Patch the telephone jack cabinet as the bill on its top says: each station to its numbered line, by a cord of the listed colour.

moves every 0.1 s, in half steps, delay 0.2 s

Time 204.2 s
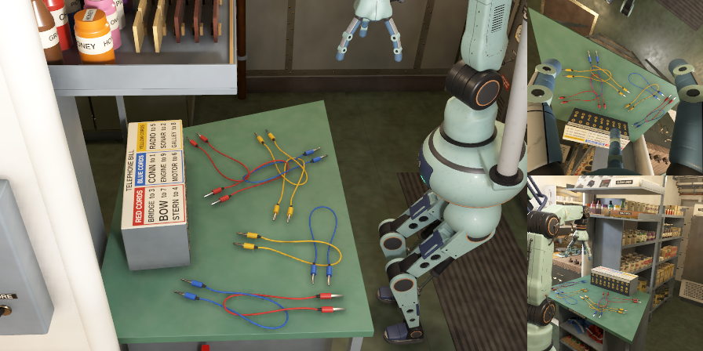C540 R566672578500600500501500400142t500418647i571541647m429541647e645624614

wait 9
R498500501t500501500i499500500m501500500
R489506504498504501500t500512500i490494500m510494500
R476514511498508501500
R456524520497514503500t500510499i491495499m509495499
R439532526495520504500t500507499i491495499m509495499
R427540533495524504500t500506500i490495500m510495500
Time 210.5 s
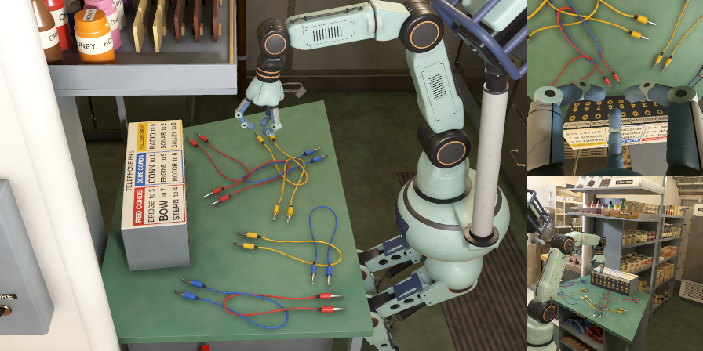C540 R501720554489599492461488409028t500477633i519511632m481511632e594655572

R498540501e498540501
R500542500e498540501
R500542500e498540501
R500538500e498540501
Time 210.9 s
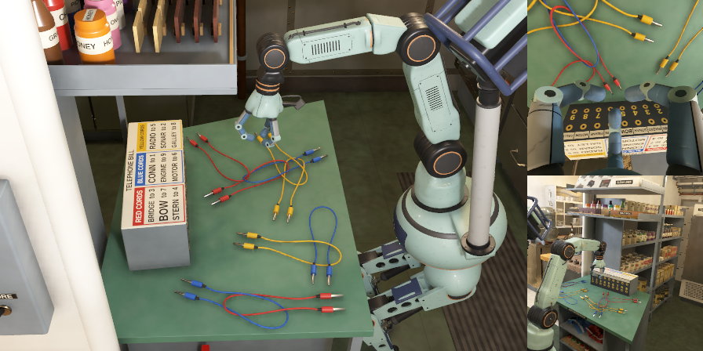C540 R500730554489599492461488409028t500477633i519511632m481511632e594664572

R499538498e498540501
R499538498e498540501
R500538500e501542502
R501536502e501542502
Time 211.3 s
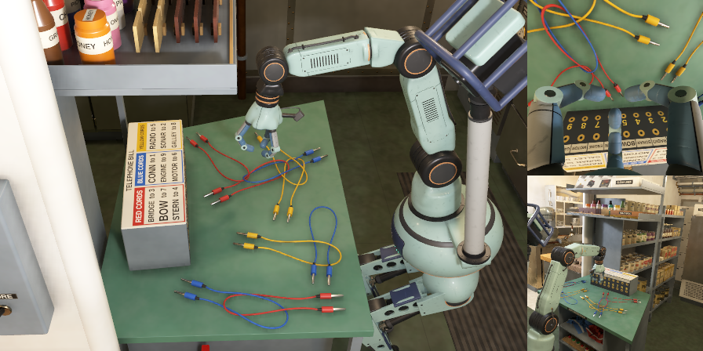C540 R500738554489599492461488409028t500477633i519511632m481511632e594673573

R502534499e501542502
R502526499e503536501
R502516499e503524501
hold
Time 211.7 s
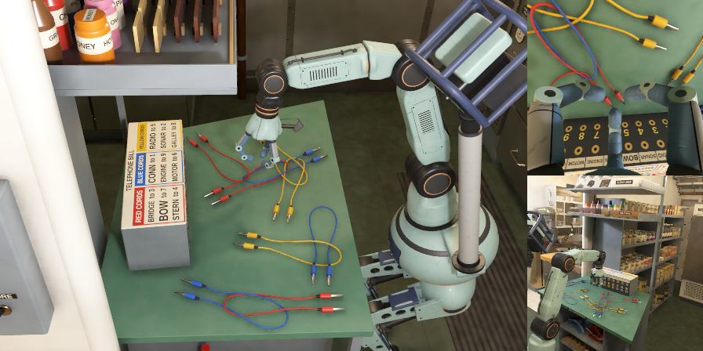C540 R500746554489599492461488409028t500477633i519511632m481511632e594682573

hold
hold
hold
hold
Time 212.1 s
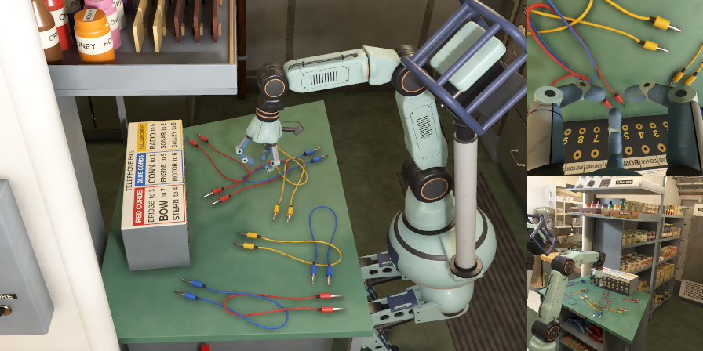C540 R501748554489599492461488409028t500477633i519511632m481511632e594685573

R487508498
R471516496
R446528492
R426538489
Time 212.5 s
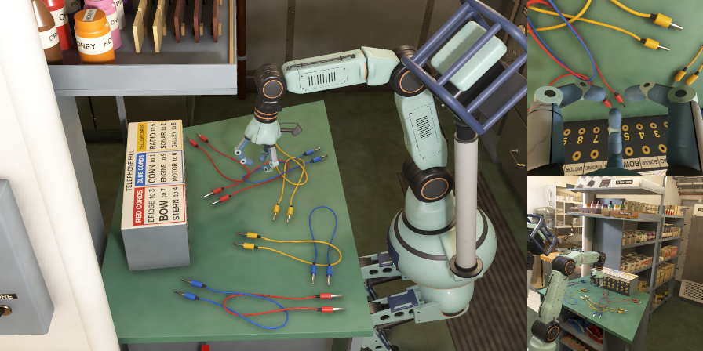C540 R499749553489599492461488409028t500477633i519511632m481511632e593685573

R416542486
R421540486
R439532490
R462520495
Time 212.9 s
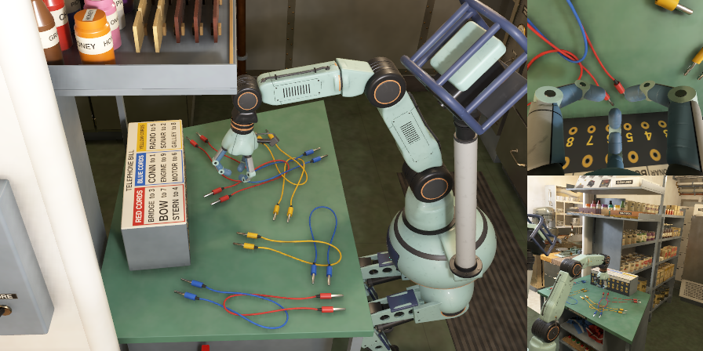C540 R483757550490599492461488409028t500477633i519511632m481511632e578692570

R482508496
hold
hold
hold
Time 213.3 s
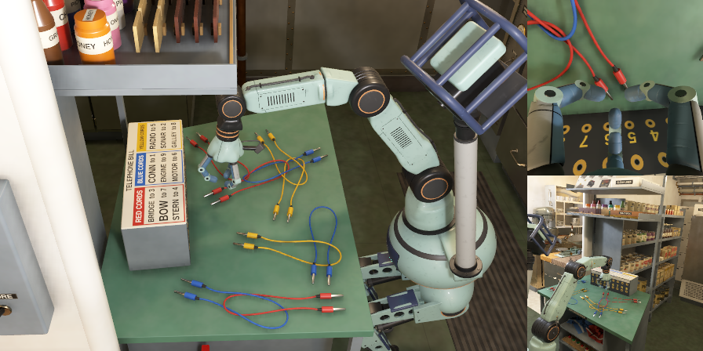C540 R476761549489599492461488409028t500477633i519511632m481511632e569699569

R503514501
R504528501501504502500
R506542498501506502500
R508550497500504500500
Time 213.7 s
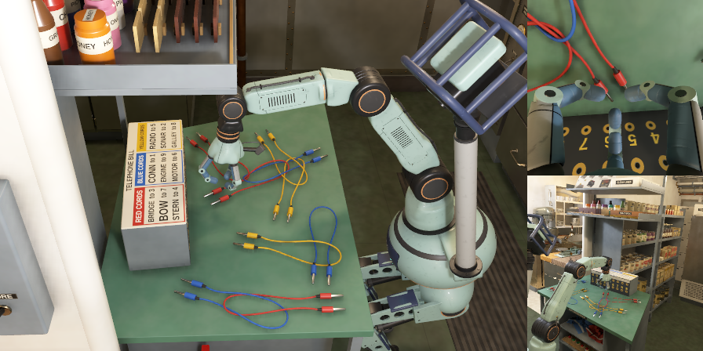C540 R476763549489599492461488409028t500477633i519511632m481511632e569698569

R506550498500504500500
R502538499
R502524499
R500512500
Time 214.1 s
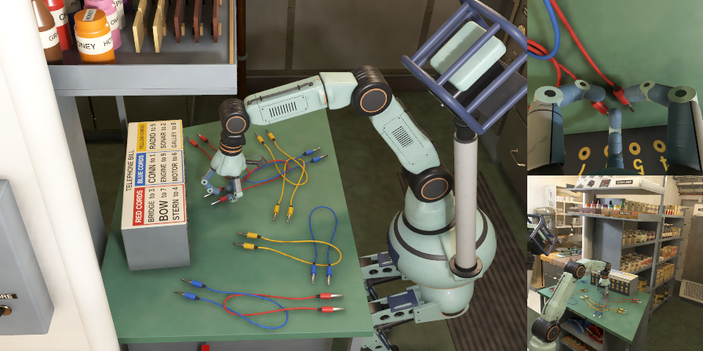C540 R477773549488599492458488410028t500477633i519511632m481511632e570698569

hold
R500504500
hold
R500502500t500500501
